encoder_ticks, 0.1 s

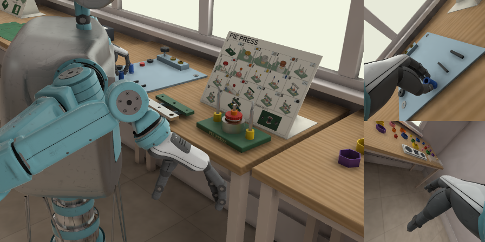R joints 114 128 -78 140 -95 81 -151, 271 -479 222, 0 0 -100, 96 -29 0, 96, tips 15 -12 123, 21 106 124, 4 106 125. L joints 122 140 -107 95 87 -54 -23, 174 694 52, 3 1 -100, -91 -41 -4, 16, tips 15 -29 125, 24 -60 126, 6 -61 126. Torso joints 284. Base. Camera 153 -1137 710, 14 89 -44, 99 -15 1
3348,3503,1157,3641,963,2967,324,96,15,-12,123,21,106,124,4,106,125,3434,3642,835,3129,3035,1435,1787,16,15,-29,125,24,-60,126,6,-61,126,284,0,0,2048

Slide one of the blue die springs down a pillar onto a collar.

3348,3503,1157,3641,963,2967,324,96,15,-12,123,21,106,124,4,106,125,3432,3642,838,3131,3036,1433,1789,1,16,-43,120,23,-54,123,6,-54,123,284,0,0,2048
